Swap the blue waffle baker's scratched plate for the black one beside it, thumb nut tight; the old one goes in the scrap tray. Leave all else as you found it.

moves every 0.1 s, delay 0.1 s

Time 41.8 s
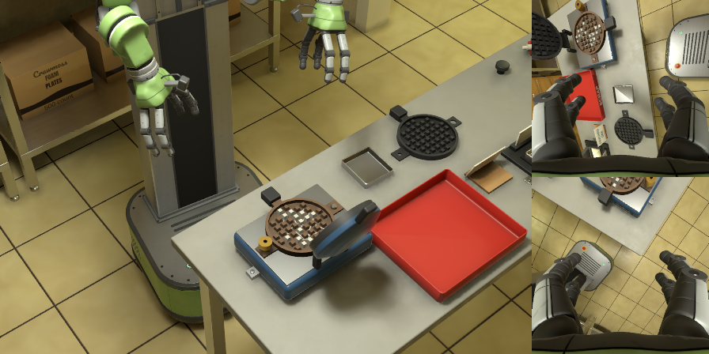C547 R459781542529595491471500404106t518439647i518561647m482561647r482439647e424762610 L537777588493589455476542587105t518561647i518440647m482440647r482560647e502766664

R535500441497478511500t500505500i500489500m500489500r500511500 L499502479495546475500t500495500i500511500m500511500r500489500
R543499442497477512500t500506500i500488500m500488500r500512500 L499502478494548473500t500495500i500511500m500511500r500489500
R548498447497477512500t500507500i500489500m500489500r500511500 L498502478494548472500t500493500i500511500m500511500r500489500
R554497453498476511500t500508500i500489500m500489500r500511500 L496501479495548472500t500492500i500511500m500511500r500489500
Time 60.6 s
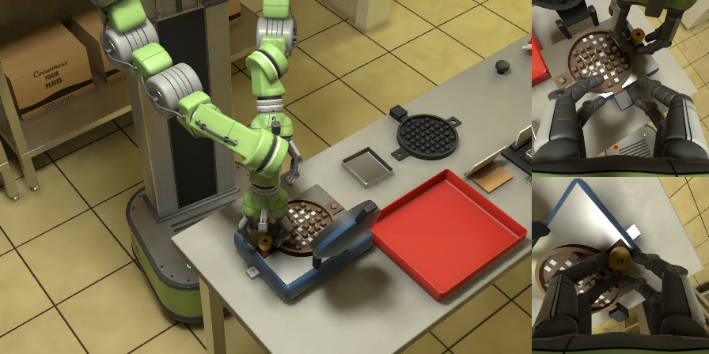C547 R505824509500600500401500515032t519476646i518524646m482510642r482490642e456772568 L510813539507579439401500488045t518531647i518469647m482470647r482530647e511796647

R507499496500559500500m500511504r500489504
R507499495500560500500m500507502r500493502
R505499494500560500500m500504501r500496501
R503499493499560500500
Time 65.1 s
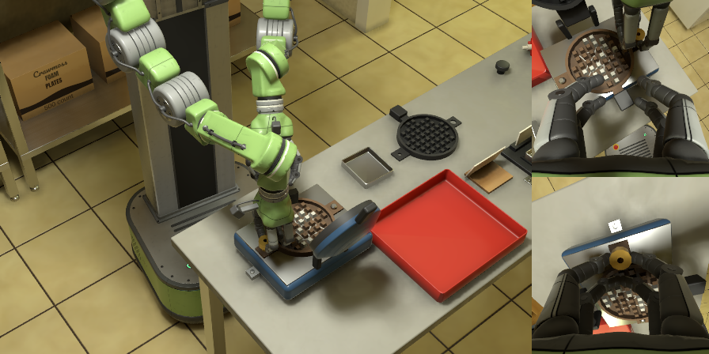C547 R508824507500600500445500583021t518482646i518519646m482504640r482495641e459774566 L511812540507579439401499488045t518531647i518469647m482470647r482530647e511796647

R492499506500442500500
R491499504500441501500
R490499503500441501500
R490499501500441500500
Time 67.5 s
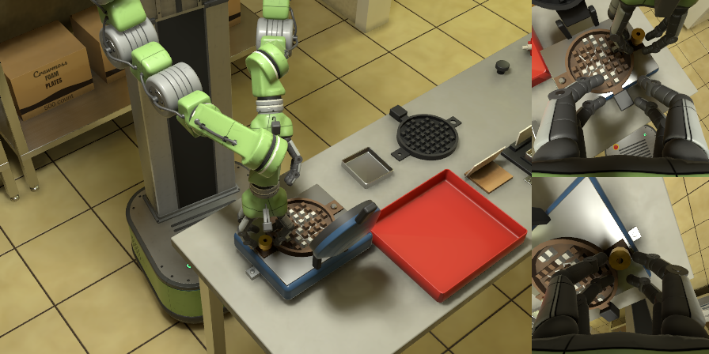C547 R505823509500600500401500511035t518474646i518525646m482520645r482480645e456772568 L510813539507579439401500488045t518531647i518469647m482470647r482530647e511796647

R508499497500560500500r500496501
R507499496500560500500m500503501
R506499495499559500500
R504499494499559500500
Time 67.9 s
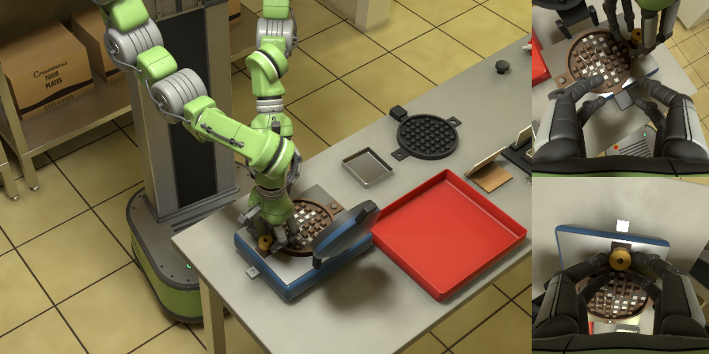C547 R508823507500600500443500582033t518475646i518525646m482524646r482476646e459774565 L510813539507579439401500488045t518531647i518469647m482470647r482530647e511796647

R503499493500559500500
R501499492500560499500
R499499491500560500500
R496499492500560500500
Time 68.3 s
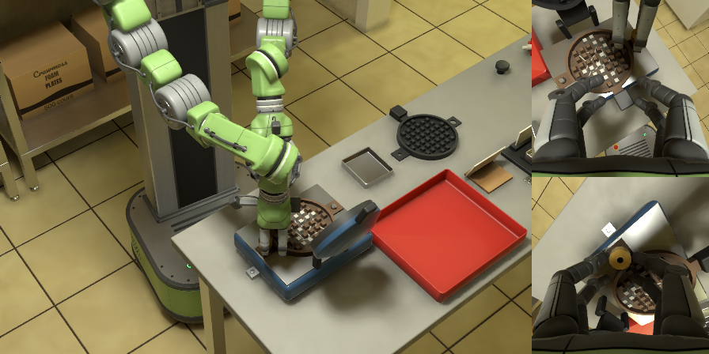C547 R509823504500600500523500597033t518475646i518525646m482524646r482476646e461775562 L510813539507579439401500488045t518531647i518469647m482470647r482530647e511796647

R495499493500559500500
R493500494499559500500
R493499495499559500500
R491499497500560500500
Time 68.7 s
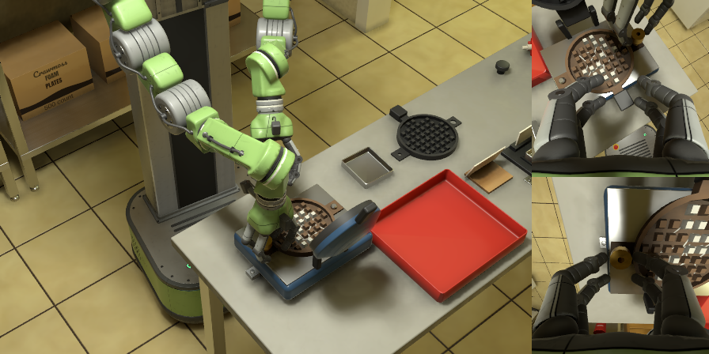C547 R507824501500600500588500548033t518475646i518525646m482524646r482476646e460777561 L510813539507579439401499488045t518531647i518469647m482470647r482530647e511796647

R491498499500560500500
R490499501500559500500
R491499503500559500500
R491500504500560500500
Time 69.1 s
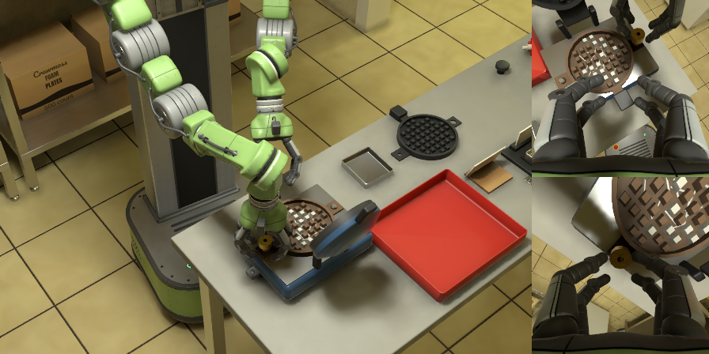C547 R503823501500600500594500466033t518475646i518525646m482524646r482476646e458780561 L510813539507579439401499488045t518531647i518469647m482470647r482530647e511796647

R492499506500560500500
R493499507500558500500
R495499507500549500500
R497499506500537500500
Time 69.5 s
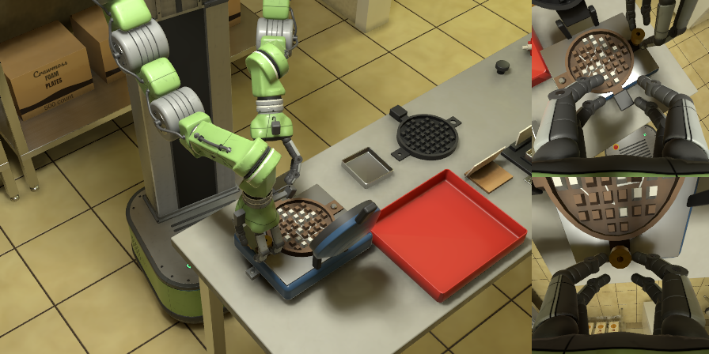C547 R500823503500600500542500409033t518475646i518525646m482524646r482476646e457784562 L510813539507579439401499488045t518531647i518469647m482470647r482530647e511796647

R499499504500521500500
hold
hold
hold
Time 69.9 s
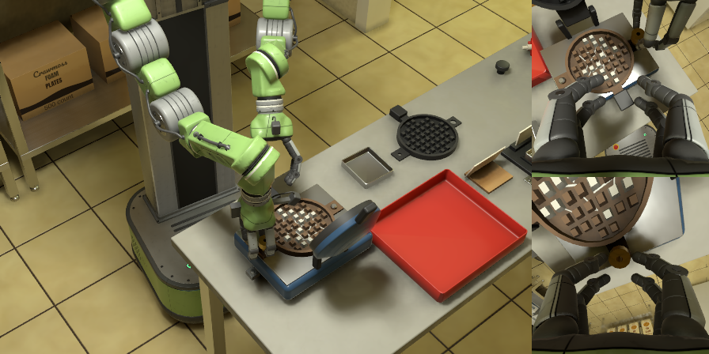C547 R500823504500600500524500403033t518475646i518525646m482524646r482476646e457784563 L510813539507579439401499488045t518531647i518469647m482470647r482530647e511796647

R499499501500498500500t500505500i500495500m500495500r500505500
R500499500500494500500t500510500i500490500m500490500r500510500
R501500498500483500500t500511500i500489500m500489500r500511500
R502499496499470500500t500505498i500492497m500492497r500508497
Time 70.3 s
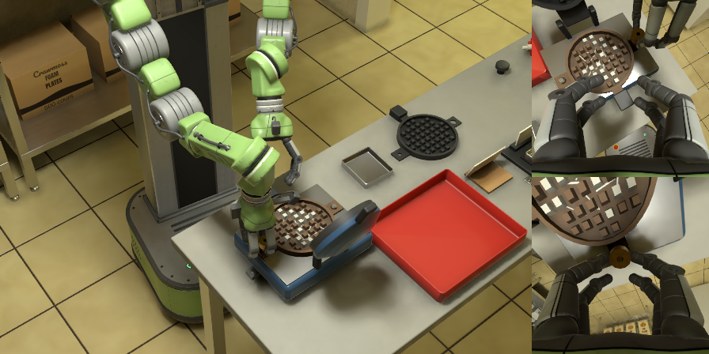C547 R500823503500600500534500406024t518480647i518520647m482517646r482483646e457784562 L510812540507579439401500488045t518531647i518469647m482470647r482530647e511796647

R503500495499456500500t500519491i500474487m500477488r500524488
R505500495500446500500t500531482i500458473m500464475r500536475
R507499496500442500500t500533480i500455469m500466475r500534475
R508499497500441500500t500535479i500453468m500468477r500532477
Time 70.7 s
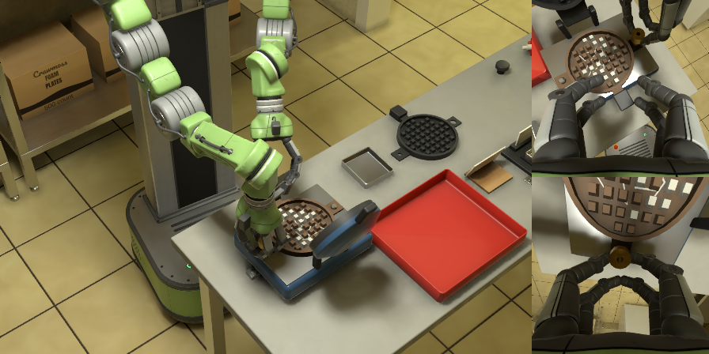C547 R502823501500600500587500451021t518482646i518519646m482505640r482496640e458781561 L510813539507579439401499488045t518531647i518469647m482470647r482530647e511796647

R509498499500442500500t500535480m500469478r500531478
R509498501500442500500
R509498503500441500500
R508498505500441500500
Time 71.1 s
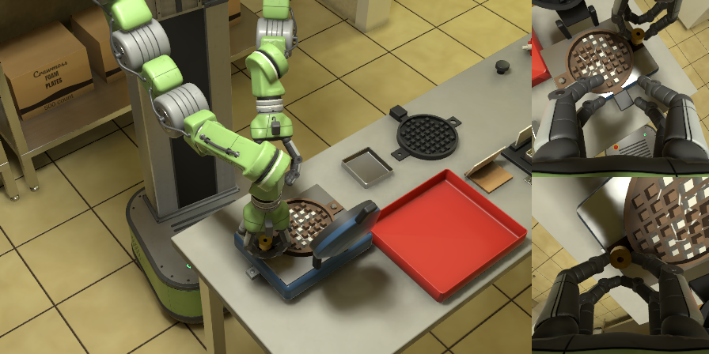C547 R506823500500600500595500531021t518482645i518519646m482505640r482496640e460778560 L510813539507579439401500488045t518531647i518469647m482470647r482530647e511796647

R507498507500441500500
R506498508500441500500
R504498509500441500500
R502499510500442500500
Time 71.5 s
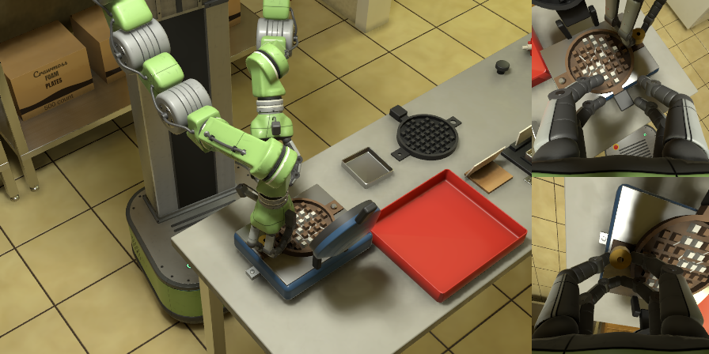C547 R509823503500600500541500591021t518482645i518519646m482505640r482496640e461776562 L511813539507579439401499488045t518531647i518469647m482470647r482530647e511796647

R500499511500442500500
R498499511500441500500
R496499510500441500500
R494499509500441500500
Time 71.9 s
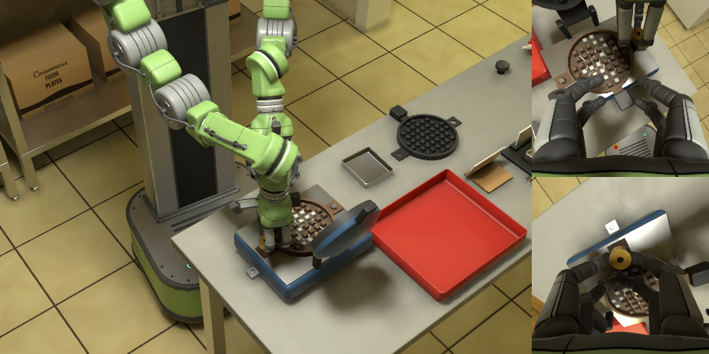C547 R509823507500600500460500592021t518482645i518519646m482505640r482496640e460776565 L511813539507579439401499488045t518531647i518469647m482470647r482530647e511796647

R493499508500441500500
R491499507500442500500
R490499505500442500500
R490499503499441500500
